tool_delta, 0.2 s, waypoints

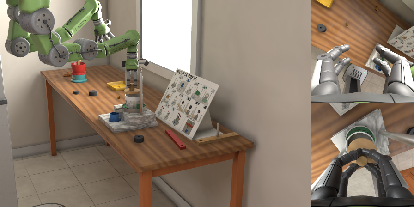R -124 572 2159, -2 100 -1, 2 -1 -100, 0, tips 19 -6 146, 18 5 146, -18 5 146, -18 -6 146. L -274 411 2398, 28 94 19, 80 -12 -59, 62, tips 18 39 147, 18 -38 147, -18 -39 146, -18 38 146. Base. Camera 1540, 0 30 95, 100 0 0

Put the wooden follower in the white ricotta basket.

R510495510501502500500t500511495i500482490m500481490r500520490 L499500500500500500499t500501500i500500500m500500500r500500500 B500500500
